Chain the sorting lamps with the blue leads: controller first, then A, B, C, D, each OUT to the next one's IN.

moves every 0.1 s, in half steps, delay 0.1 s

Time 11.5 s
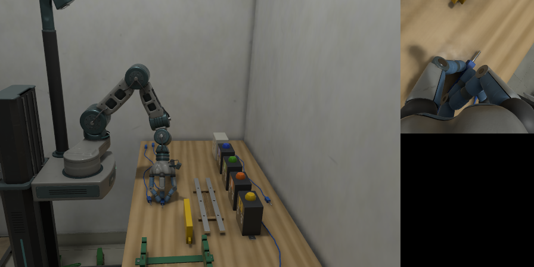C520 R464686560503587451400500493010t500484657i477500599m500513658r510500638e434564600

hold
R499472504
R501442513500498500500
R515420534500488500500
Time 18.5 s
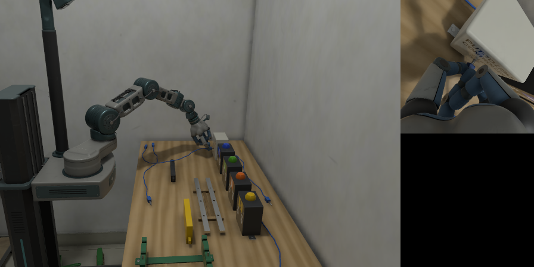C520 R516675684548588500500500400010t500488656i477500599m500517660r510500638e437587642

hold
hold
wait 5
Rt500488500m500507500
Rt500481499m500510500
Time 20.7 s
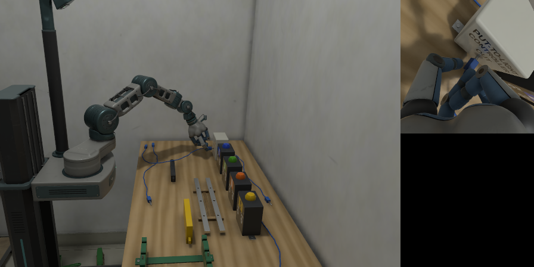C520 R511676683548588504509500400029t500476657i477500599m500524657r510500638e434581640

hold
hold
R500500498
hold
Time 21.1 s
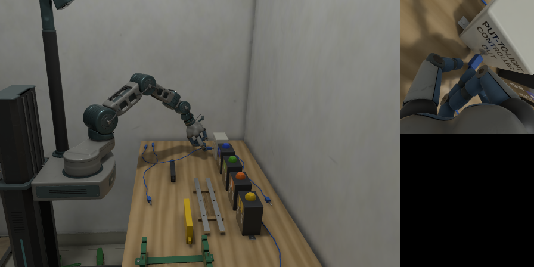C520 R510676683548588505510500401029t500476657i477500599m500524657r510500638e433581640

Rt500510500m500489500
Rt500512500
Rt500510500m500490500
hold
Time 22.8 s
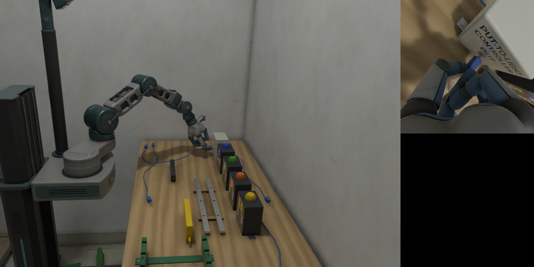C520 R512676683547588504511499401005t500488657i477500599m500513658r510500638e435583640

R534496501t500501501m500497499
R534496501m500496499
R522500501m500494498
Rt500502499m500493498
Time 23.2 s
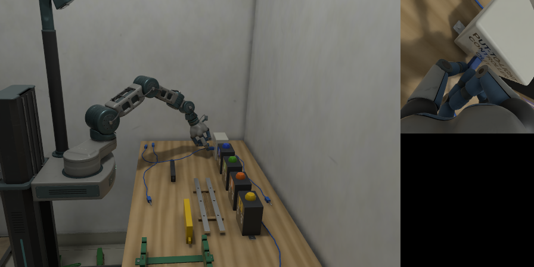C520 R514676683546588505511500401006t500488659i477500599m500513658r510500638e437584640

hold
R512496503
R494484501
R472466498500498498500
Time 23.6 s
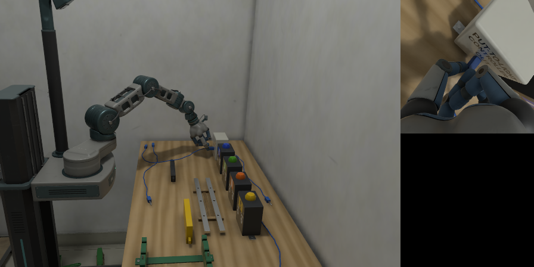C520 R514675683547588505510500401004t500488658i477500599m500512658r510500638e436582640

R447438501500490498500t500501498m500500498
R427422505500478498500t500499499m500503500
R411432513500462498500t500499500m500504501e425428467
R398456518500450498500m500502501
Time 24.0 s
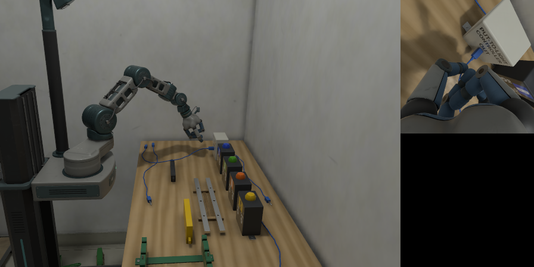C520 R500661684547587513526500404003t500489657i477500599m500511657r510500638e423568634

R389472521500444498500
R394478518500444498500
R396486518500444500500
R395496520500444500500
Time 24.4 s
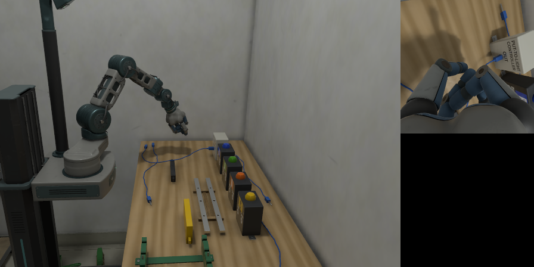C520 R476656689539586532563500423004t500489657i477500599m500511657r510500638e410557626

R395500520502444498500
R395504520502444498500
R402516519502446500500
R410532519502450500500
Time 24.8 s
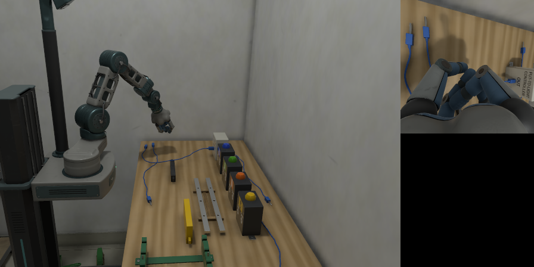C520 R452657694524585547589499455004t500489657i477500599m500511657r510500638e404553622

R418544517502456500500
R425550514502460502500
R433554514502462502500
R438554513502464500500
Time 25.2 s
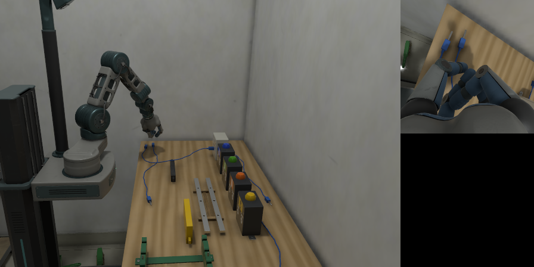C520 R435668697508585553599500485004t500489657i477500599m500511657r510500638e407556626

R444548512502468500500
R453538508502474500500
R474522505502486500500
hold
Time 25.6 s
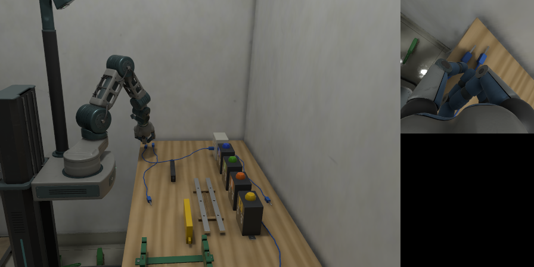C520 R426676699499584554600499503004t500489657i477500599m500511657r510500638e410560631

hold
hold
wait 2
Rt500487500m500511500
hold
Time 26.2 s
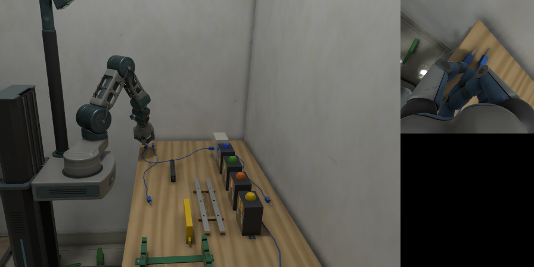C520 R425676699498584555600500503005t500488657i477500599m500512657r510500638e411560631

Rm500511500
hold
hold
hold
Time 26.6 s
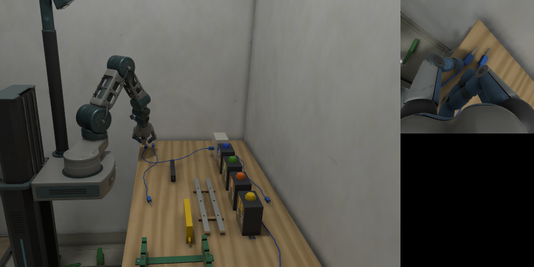C520 R425676699498584554600500503030t500476657i477500599m500524657r510500638e411560631

hold
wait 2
R500512510
R500524520
R498530526
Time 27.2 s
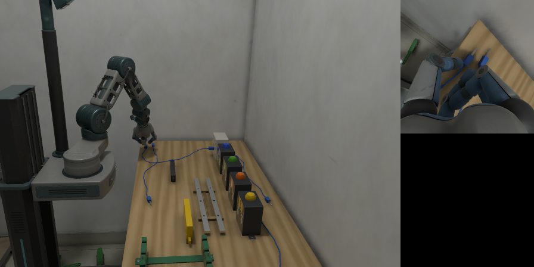C520 R425679702498584554600500503030t500476657i477500599m500524657r510500638e411562634

R499530522
R499530514
R500526508
R500514502
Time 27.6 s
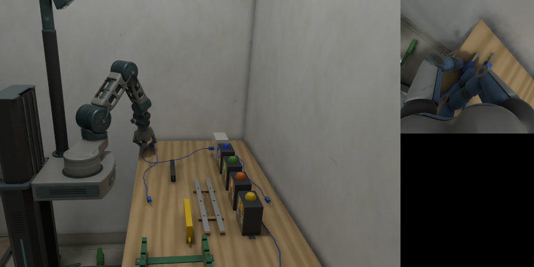C520 R425685705498584554600500503030t500476657i477500599m500524657r510500638e413567639

R500504500
hold
hold
Rt500509500m500489500
Rm500486498
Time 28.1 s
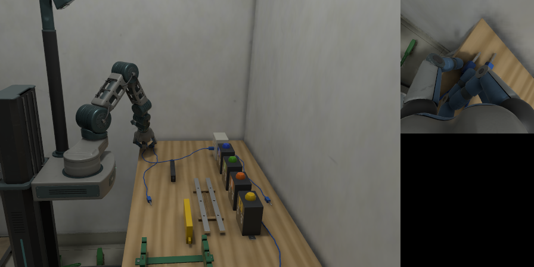C520 R425686705498584554600500503029t500476657i477500599m500524657r510500638e413568639

Rm500485497
Rt500502500m500485494
Rt500503500m500482492
Rt500505498m500482491
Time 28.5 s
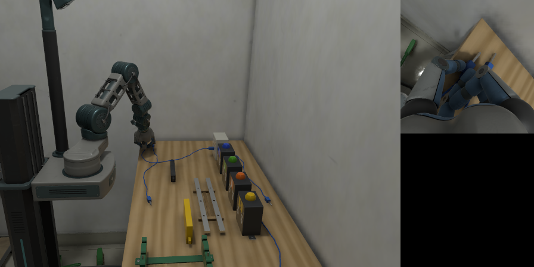C520 R425686705499584555600500503011t500481659i477500599m500511656r510500638e413568639

Rt500509497
Rt500514494m500486492
Rt500517491
Rt500520489
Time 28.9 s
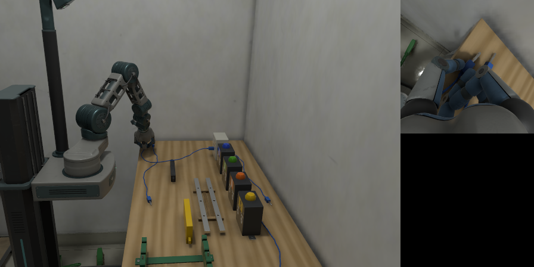C520 R425686705498584555600500503010t500481659i477500599m500510656r510500638e413568639

hold
hold
hold
hold
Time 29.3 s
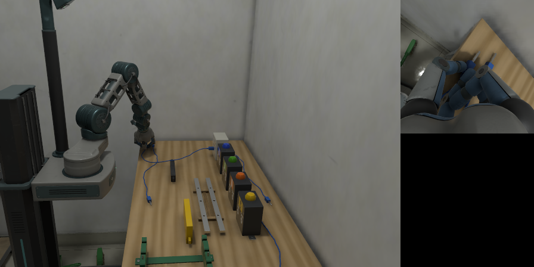C520 R425686705498584554600500503010t500485657i477500599m500514658r510500638e413568639

R501472496
R506442491500502500500e477464464
R537428490500510500500e483462457
R571432495500520502500e496470460
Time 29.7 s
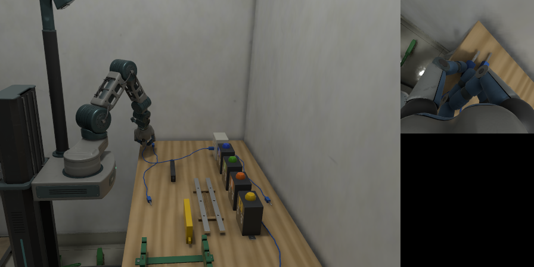C520 R427678704499584555600500502010t500486657i477500599m500515658r510500638e410562633

R602448502500528502500
R616462505500534500500
R620468506500536500500
R621468506500534500500
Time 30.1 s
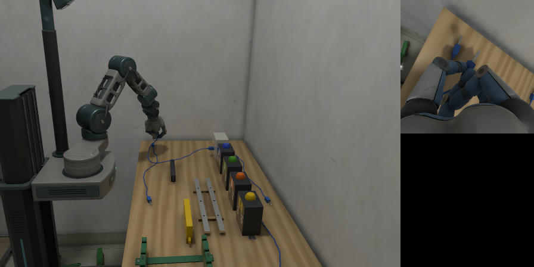C520 R449667705511584553598501480010t500486657i477500599m500515658r510500638e415560629

R622470504500534500500
R616474495500536498500
R593486457500536498500
R572494415500538498500
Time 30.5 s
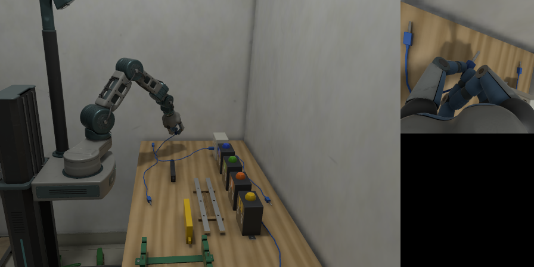C520 R477661702526584548588501452010t500486657i477500599m500515658r510500638e422562628

R561498391500538500500
R553500387498536500500
R553502387498536500500
R551500388500536500500
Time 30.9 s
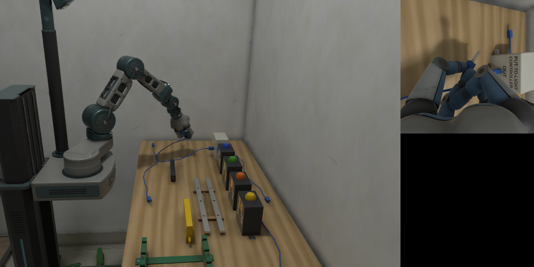C520 R490661678538584539571500429010t500486657i477500599m500515658r510500638e423558620

R548500386500536500500
R542502384498536500500e497490467
R530508382498536500500e499492469
R520514380500536500500e503492468
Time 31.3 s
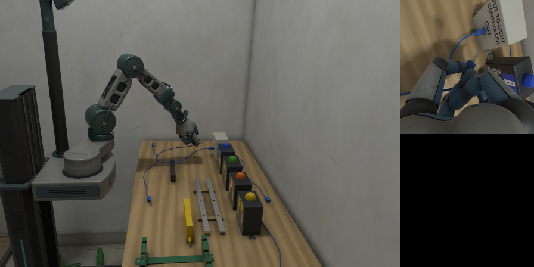C520 R499661655546584528552500415010t500486657i477500599m500515658r510500638e424555612

R519520377500536500500e507494469
R516522379498534500500
R516522381498534500500
R519524383500534502500
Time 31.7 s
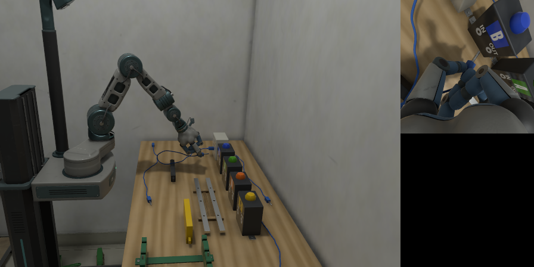C520 R504666625553584514525500403010t500486657i477500599m500515658r510500638e427554605

R525528397500532502500
R531532417498526500500
R537532455498514500500
R538530486
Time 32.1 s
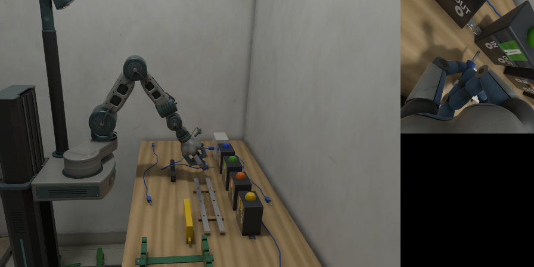C520 R509672608554584504507500400010t500486656i477500599m500515659r510500638e436558600

R524518501
R508506502
hold
hold
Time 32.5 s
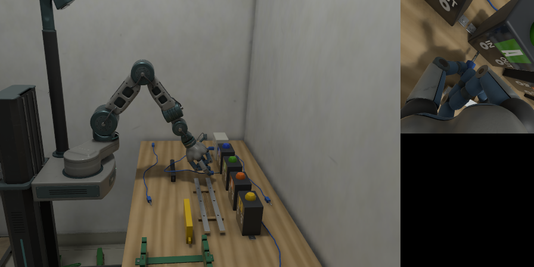C520 R513675608554584503507500400010t500486656i477500599m500515659r510500638e440560601

R510500502500504500500
R520500502500508498500
R524500503500506500500
R522500501
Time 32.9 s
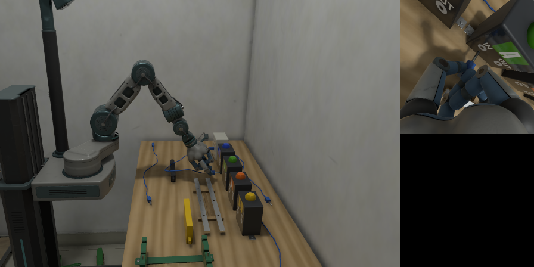C520 R516675608554584502503500400010t500486656i477500599m500515659r510500638e441561602

R520500500
R518500502
R516500501
R516498501
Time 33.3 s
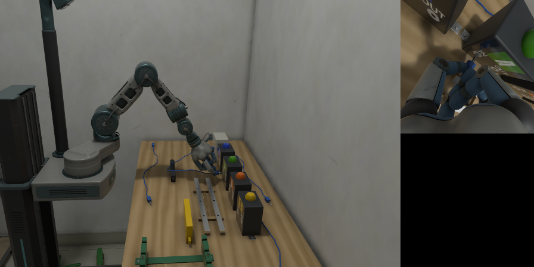C520 R520676608553585501503500400010t500486656i477500599m500515659r510500638e444562602

R518498502500500498500
R518500502
R512500501
hold
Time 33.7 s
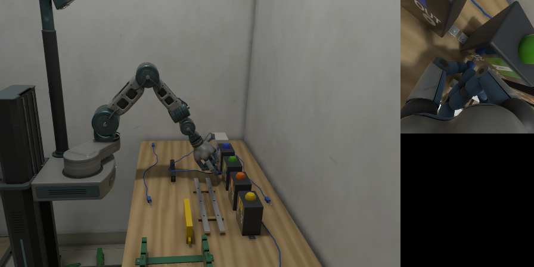C520 R522675608554584501503500400010t500487656i477500599m500516659r510500638e445563602

hold
Rt500486500m500511500
Rt500482498m500511499
Rt500483497
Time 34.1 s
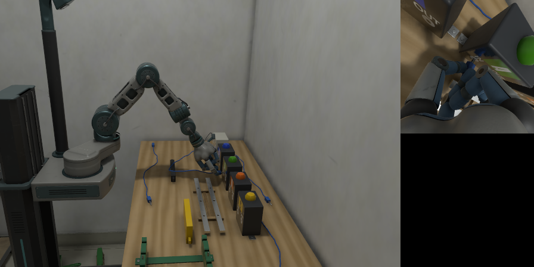C520 R524675608554584501503500400025t500477655i477500599m500521658r510500638e445563602

Rt500493501m500506500
R500498500t500502503m500501500
Rt500505504m500498500
Rt500505502
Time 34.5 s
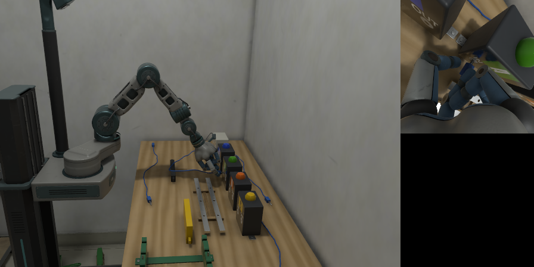C520 R524675609554584501503500400034t500473657i477500599m500526658r510500638e445563602

hold
hold
hold
R488502499500496500500
R476504499500492500500
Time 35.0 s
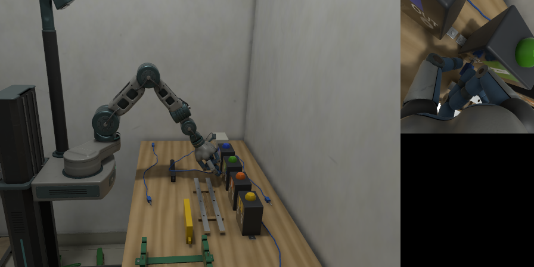C520 R524675609554584502503500400030t500475657i477500599m500524658r510500638e445563602

R470504496500490500500
R474502496500490500500
R484502499
R494502501
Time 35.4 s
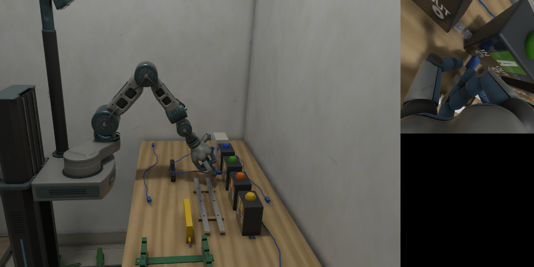C520 R518676608554584505510500400030t500475657i477500599m500524658r510500638e443561600

hold
hold
Rt500511500m500489500
Rt500513500
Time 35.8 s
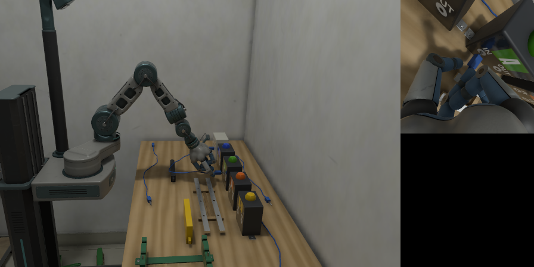C520 R518676608554584505510500400029t500476658i477500599m500524658r510500638e443561600

Rm500489499
hold
hold
hold
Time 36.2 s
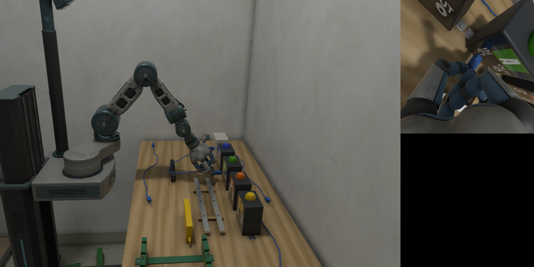C520 R518676608554584505510500400005t500488658i477500599m500513658r510500638e443561600

Rm500499500
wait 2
R510500500
R520500502
R524500501
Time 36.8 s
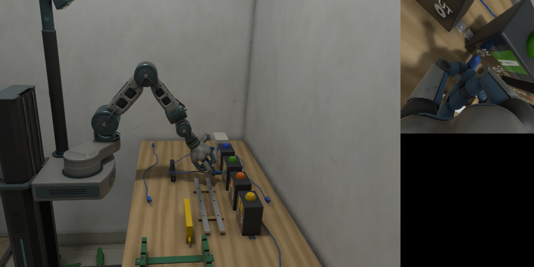C520 R519677608553584505510500400005t500488657i477500599m500512658r510500638e444562600

R528496502m500498499
R532494503m500497499
R526496502
R518496502m500496499
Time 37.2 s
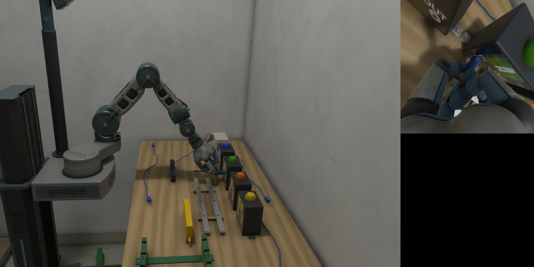C520 R522676608553585505510500400005t500488657i477500599m500512658r510500638e446563600

hold
Rm500494498
hold
R514494501
R496482501
R474462498
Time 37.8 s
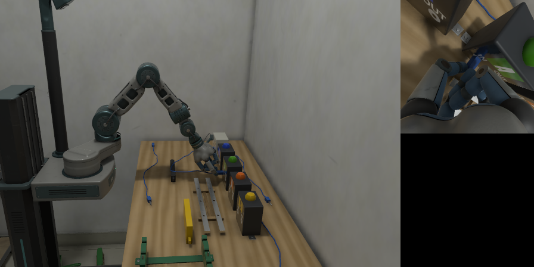C520 R521675608553584505510500400005t500488658i477500599m500511658r510500638e444562600

R458434495500504498500m500500499
R451422489500514500500m500503501
R444444484500532500500
R434478475500550502500
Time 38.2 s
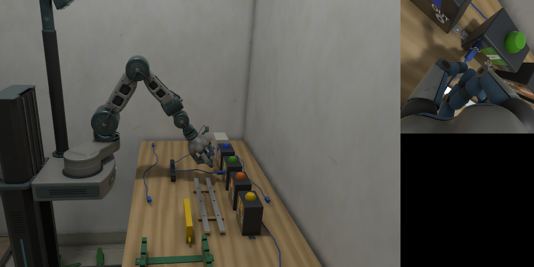C520 R513662607555584502502500400003t500488658i477500599m500510657r510500638e428553600

R428496472500558502500
R425500467498560500500
R416500461498560500500
R407500455498560500500
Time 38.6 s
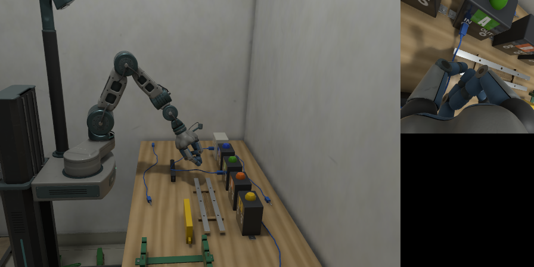C520 R497661600550584480462501408004t500488658i477500599m500511658r510500638e418552606

R399500447498558500500
R394500440498556502500
R393500438498552502500e445498500
R393500438500550502500e440504495
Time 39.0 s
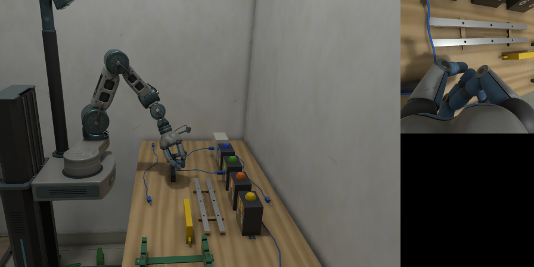C520 R475661588538584461428501431004t500488658i477500599m500511658r510500638e407550607

R393504438500548500500e441508489
R403512440498544500500e457506489
R417532447498536502500e490514492
R437552460498528502500e521520498
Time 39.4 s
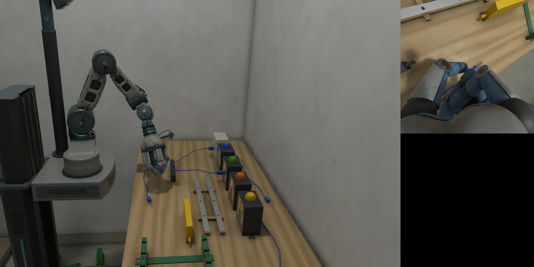C520 R451664573523584451408501460004t500488658i477500599m500511658r510500638e398552604

R464562478498516502500e541530507
R487560493500506502500
R498538500
hold
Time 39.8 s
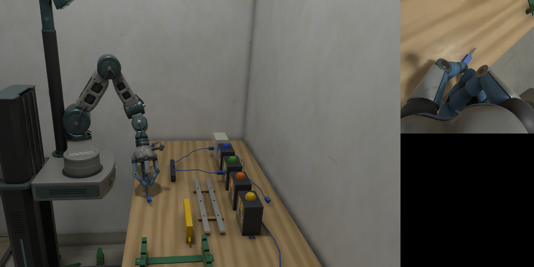C520 R447676570518584448406500467004t500488658i477500599m500511658r510500638e407558606

R500500500
hold
Rt500489500m500511500
Rt500487500
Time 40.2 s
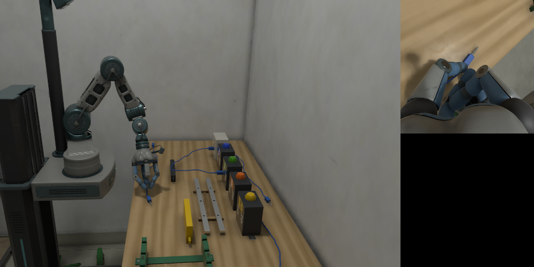C520 R447676570518584449406500467005t500488658i477500599m500511658r510500638e407558606

Rt500490500m500511500
hold
hold
hold
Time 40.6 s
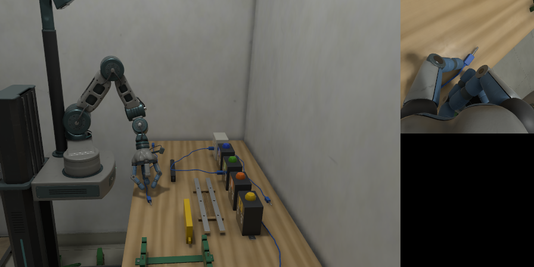C520 R447676570518584449406500467028t500476658i477500599m500524658r510500638e407558606

hold
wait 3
R505512489
R507524479
R507530477500498500500e525524489
